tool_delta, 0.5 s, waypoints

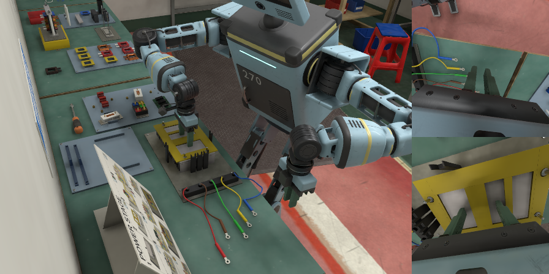R -47 851 1099, 0 100 0, -44 0 90, 68. L 268 769 716, -1 100 -1, 38 0 -93, 17. Base. Camera 911, 2 61 79, 100 -3 0

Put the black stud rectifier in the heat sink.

R502510466500500495500 B500500500
